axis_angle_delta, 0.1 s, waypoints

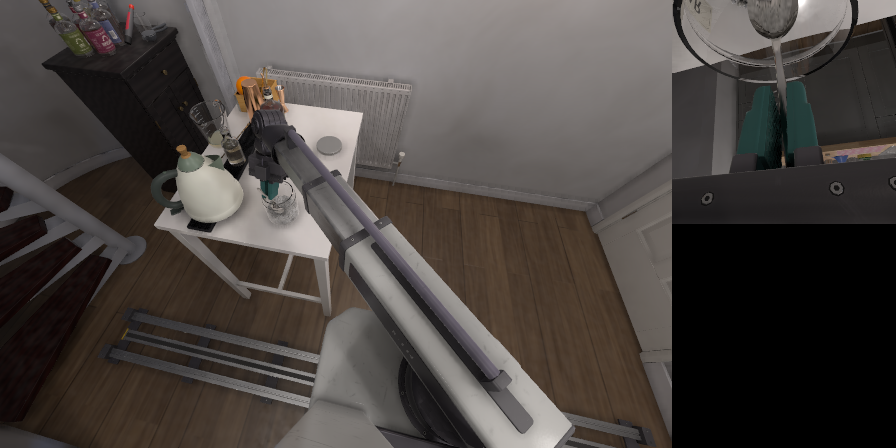R 424 459 1045, -43 5 -90, -11 -99 0, 9. Base. Camera 22 184 1607, 51 11 -85, 21 -98 0

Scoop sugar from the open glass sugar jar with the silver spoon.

position: 0.3 0.0 -0.7; rotation: -0.14 -0.99 -0.08 5.7; gripper: 0.0
base: 0.0 0.0 0.0
